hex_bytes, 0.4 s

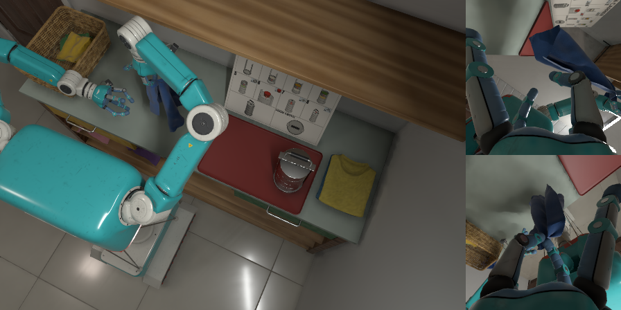R -253 946 601, 0 100 1, -35 1 -94, 0, tips 0 -6 122, 95 0 109, 0 7 122, -95 0 109. L -387 1136 606, 91 31 -28, 36 -23 90, 30, tips 0 21 123, 96 0 108, 0 -22 123, -96 0 109. Base. Camera 1330, 0 94 34, 100 0 0

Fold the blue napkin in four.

8037F87FA803815719FFF8008008008008008008008008008008008007F67E780481A7F8850C36800800800800800800800800800800800800800800800
